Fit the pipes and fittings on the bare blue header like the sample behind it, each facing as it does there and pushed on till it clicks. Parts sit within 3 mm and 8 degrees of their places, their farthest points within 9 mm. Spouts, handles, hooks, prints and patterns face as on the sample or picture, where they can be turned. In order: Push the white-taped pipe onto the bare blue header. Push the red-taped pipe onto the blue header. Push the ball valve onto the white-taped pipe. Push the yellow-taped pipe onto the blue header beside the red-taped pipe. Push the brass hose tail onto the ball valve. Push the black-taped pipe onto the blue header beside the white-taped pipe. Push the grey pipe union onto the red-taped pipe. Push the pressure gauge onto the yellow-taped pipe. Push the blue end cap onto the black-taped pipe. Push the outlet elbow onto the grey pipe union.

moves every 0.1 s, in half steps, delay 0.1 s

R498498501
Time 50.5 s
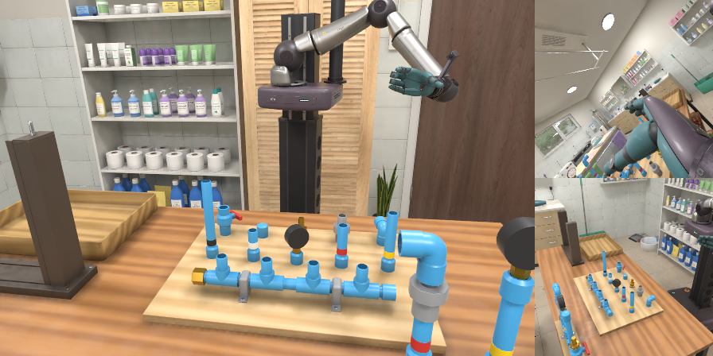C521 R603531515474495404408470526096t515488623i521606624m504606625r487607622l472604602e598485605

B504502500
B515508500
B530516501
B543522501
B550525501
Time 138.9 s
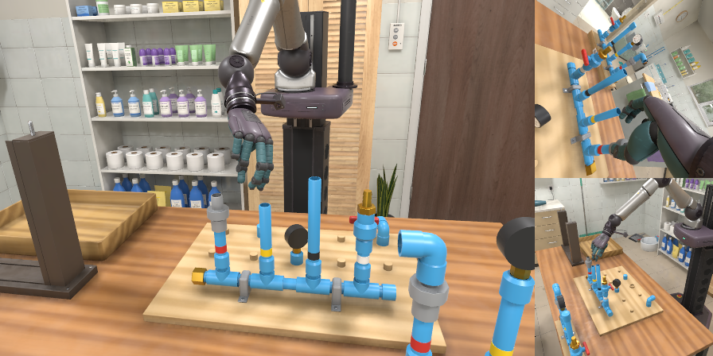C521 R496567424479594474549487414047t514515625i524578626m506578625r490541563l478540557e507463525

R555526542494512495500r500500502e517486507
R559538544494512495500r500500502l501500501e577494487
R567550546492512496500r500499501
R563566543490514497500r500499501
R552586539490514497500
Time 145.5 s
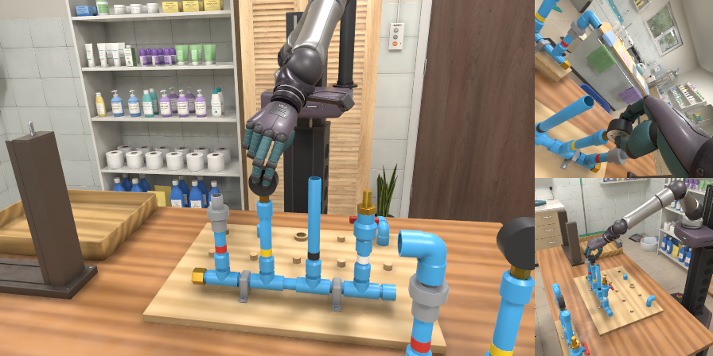C521 R499560408466593487480479404016t514531624i524561626m505563625r490543556l478541551e543476516

R498542504t505533486m500484493
R498548504t506534485i497481492
R496548505m500483492
hold
hold
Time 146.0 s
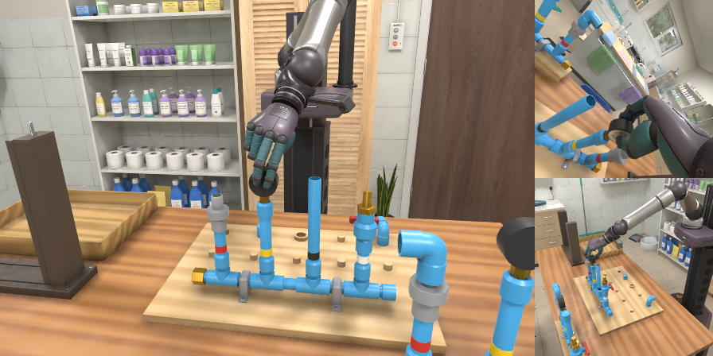C521 R500561408466593487479479404015t512532623i525561626m506563625r490543556l478541551e544477515

R497514502t506530487i496482493m500484493l500501500
R497490502t505525491i496484495m500487495
R497486502t505521493i497486495m499488496
R497488502t504519494i498487496m499490496
Rt503518495i498489496m499491497
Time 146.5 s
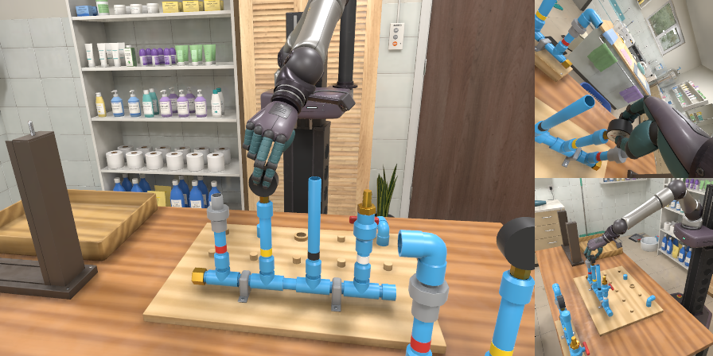C521 R499560408466593489479481404016t514530624i524561626m506563625r490543556l478542551e543475516

R498490504t502517495i498490497m500493497
Rt502516495i498491497
Rt501512497i499493498m500495498
Rt500504499i500498499m500498499
Rt500499500i500501500m500501500
R500482503t500497500i500503500m500503500
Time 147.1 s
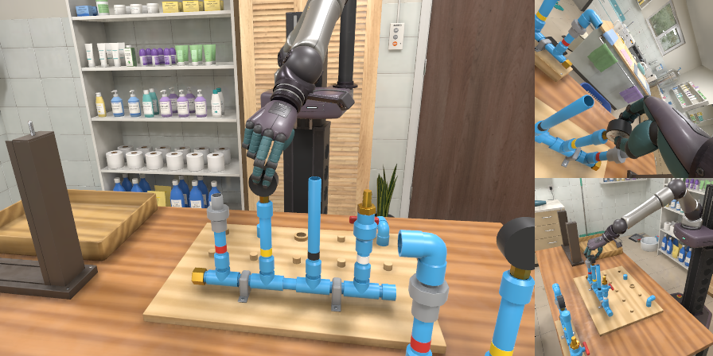C521 R499560408466593488480481404019t514529624i525562626m507564626r490543556l478542551e543474517

R500468503t500496500i499505500m500505500
R499438506t500484499i499518499m499515499r500498503l500498503
R496416515502496499500t501487500r500497504
R494424543504484502500i500511499m500510500r500498506l501498506
R492456572507472503500l500500504
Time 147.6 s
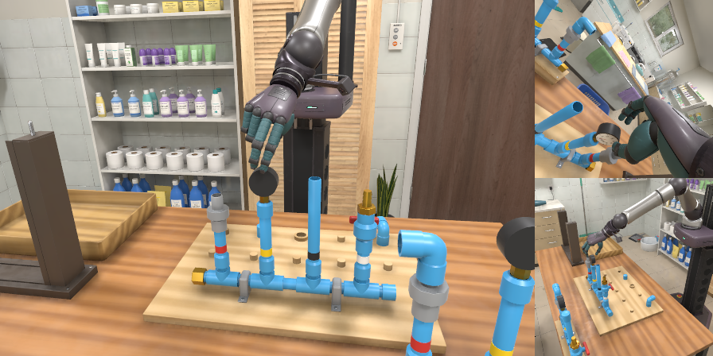C521 R499549409466593488481481404049t514515624i524579625m506578625r490540559l478540553e539466522

R492510592508464504500l500500502
R494550598510462503500r500500502l500500502
R494582595510462503500r500500502
R495594592510462503500r500500502
R492598589507464503500r500500502l501500501
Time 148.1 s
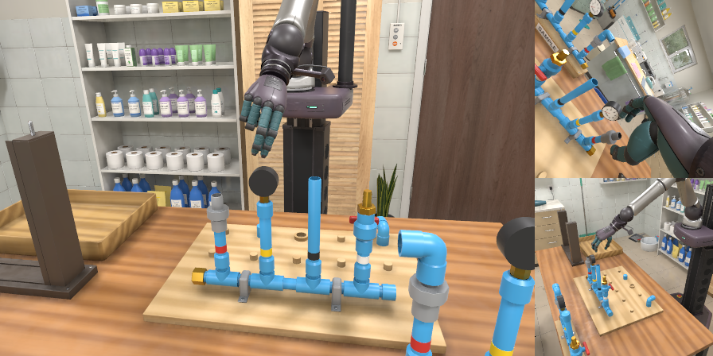C521 R498555427467593485507486401052t515513624i524580625m507580626r490540564l478540558e525455530

R494600588507464503500
R494600585507466503500
R494602585508466501500l500499501
R493604586508466501500e431532483
R492602585508466501500e436538479
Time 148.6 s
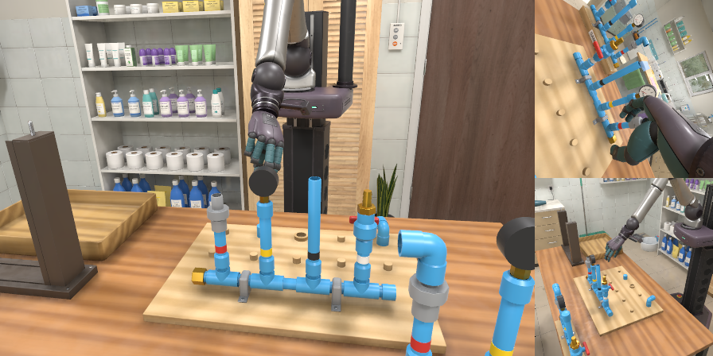C521 R497576445469593482533492406052t515513624i524580625m507580626r490540566l479539559e509458529

R493604583508466504500e444544474
R493602583508466504500e445550471
R494602581507468503500
R494598573507470503500
R495582555506478501500
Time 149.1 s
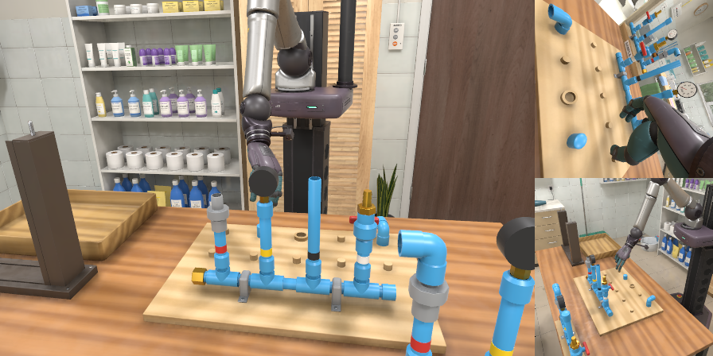C521 R496598462472594479555498417052t515513624i524580625m507580626r490540566l479539560e498468523

R497560537503486500500
R498534521
hold
R501502504500498500500
hold
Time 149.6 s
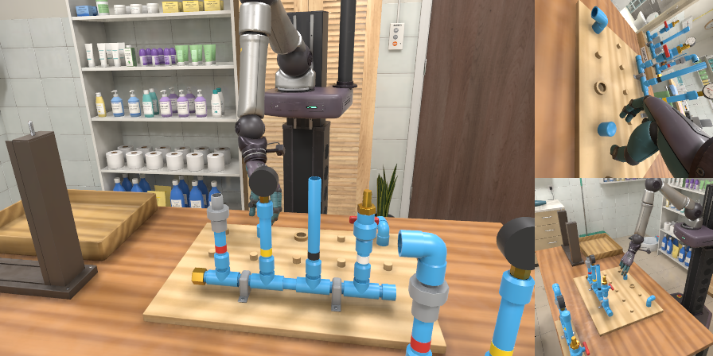C521 R495609469473594479562500421052t515513624i524580625m507580626r490540566l479539560e496474520

hold
hold
R504510499t500505500i500495500m500495500
R509522499
R507532500t500505500i500495500m500495500
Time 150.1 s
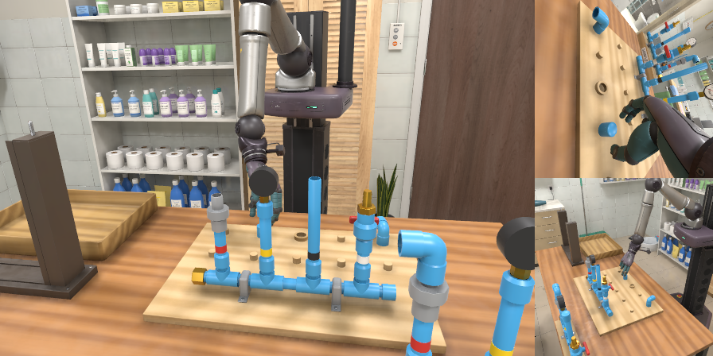C521 R496610468473594479562500422045t515516624i524576625m507576626r490540566l479539560e496475519

R503532500t500504500i500495500m500495500
R500526503t500504500m500495500
R501520502t500504500i500496500m500494500
R501512502t500504500i500496500m500494500
Rt500504500i500496500m500494500
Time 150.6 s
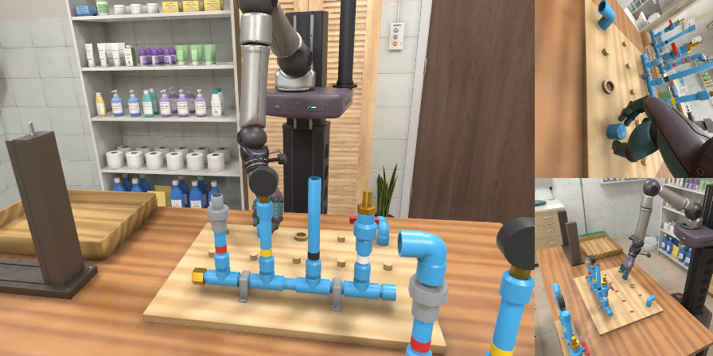C521 R496616468473594479562500422033t515522624i524571625m507569626r490540566l479539560e496479516

Rt500504500i500496500m500494500
Rt500505500i500496500m500494500
Rt499500500i500496500m500499500
Ri500496500
Ri500498500
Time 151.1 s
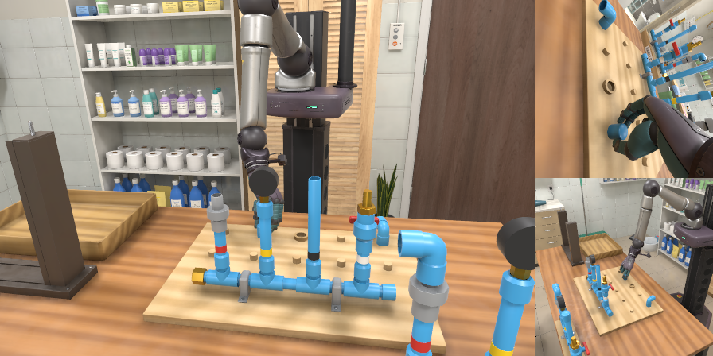C521 R497616468473594479562500422026t515523625i524564625m507564626r490540566l479539560e496480516

R498500501t501508499m500495499
Rt502513497i499498499m500493498r500500497l501500498
hold
Ri499497499r500500497l501500497
Ri499496499r500500497l501500497
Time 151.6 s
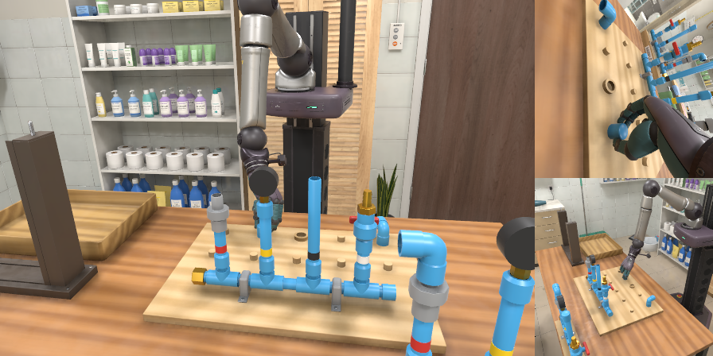C521 R496616468473594479562500422023t516526624i524565625m507563626r490540563l479539558e496480516

Rt500510498r500500497
Rr500500497l500500498
Rt500511498i500495499m499493497r500500497l500500498
Rl500500498
Rr500501498l500501498
R500496503t500512497
R500480503r499501498l500501499
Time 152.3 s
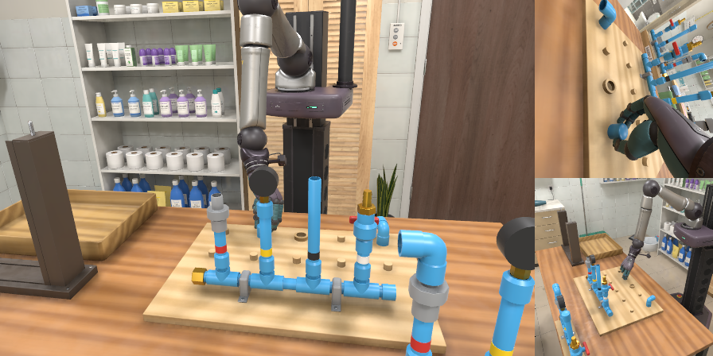C521 R496616468473594479562500422023t515526624i524564625m506563626r491541558l479540552e496480516

R500458500r499501499l500501499
R507426483500504500500t500512497
R514402465500506500500r500501499l500501499
R525390443502508499500t500513497i499495498r500501499l500501499
R531390426500510497500
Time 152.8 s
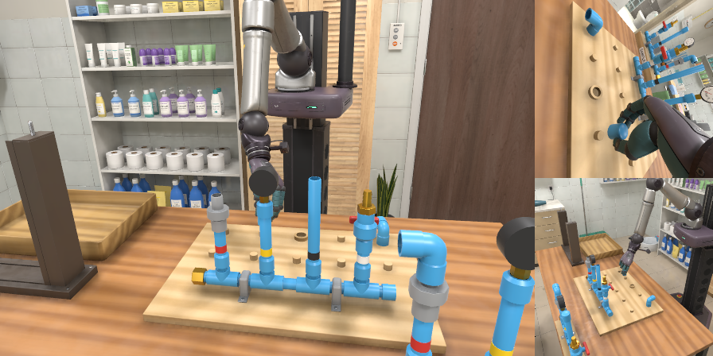C521 R498601463472594480560500420022t515526624i524564625m506563626r490542556l478541551e498469523

R536394416500512497500m500493497r500501499
R536398413500512497500
R536398410500512497500
R535400408500512497500
R537400407499514498500
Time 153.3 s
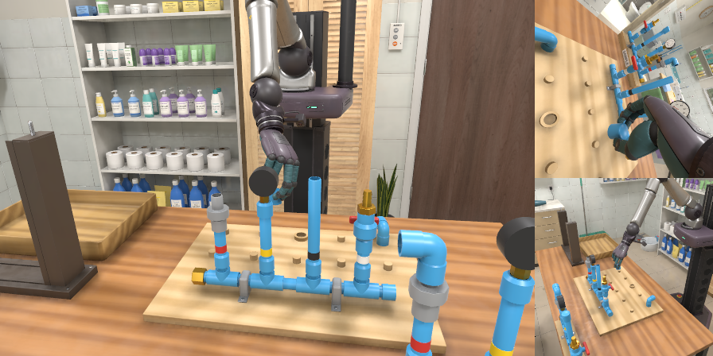C521 R506580444473595483553500415022t515526624i524564625m506563626r490543556l478542551e496461530

R537402407499514498500
R540402408500514497500
R540404408500512497500
R539406406500512497500
R540410405499512498500
